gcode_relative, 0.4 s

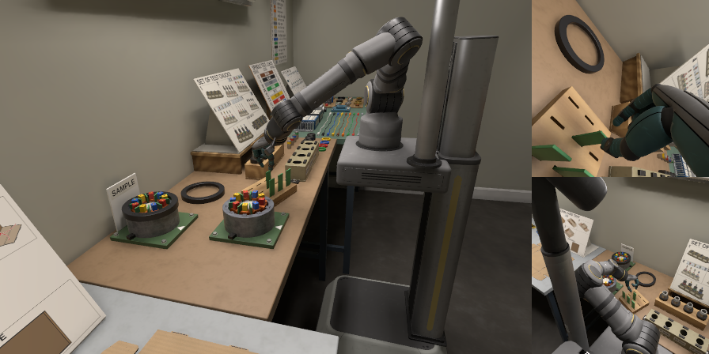R 383 227 924, -4 -30 -95, 91 -41 9, 11, tips 13 22 104, 13 56 106, 5 36 62. Base. Camera 76 1114 1274, 30 -87 -38, -95 -31 -5

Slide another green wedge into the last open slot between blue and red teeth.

G91 G1 X1.0 Y-1.5 Z-18.5 A-0.3 B-0.4 C0.1 S0.0
M100 (thumb) 0.1 3.4 0.0
M100 (index) 1.1 -6.8 0.2
